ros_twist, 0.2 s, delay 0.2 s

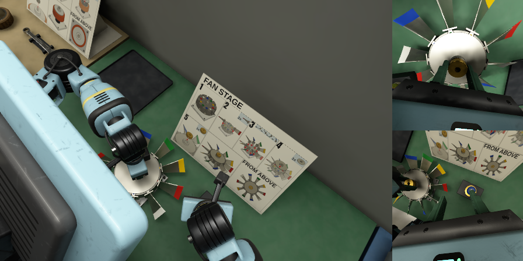R 432 -107 1091, 32 32 -89, 71 -70 0, 56. L 354 111 968, -1 0 -100, 25 97 0, 42. Base. Camera 262 -185 1828, 34 30 -89, 78 -62 9

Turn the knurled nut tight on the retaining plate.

right_twist: {linear: {x: 0.000, y: 0.000, z: 0.000}, angular: {x: 0.00, y: 0.00, z: 0.00}}
right_gripper: {position: 0.056}
left_twist: {linear: {x: 0.002, y: 0.001, z: 0.000}, angular: {x: -0.03, y: -0.02, z: -0.18}}
left_gripper: {position: 0.032}
cmd_vel: {linear: {x: 0.000, y: 0.000}, angular: {z: 0.00}}
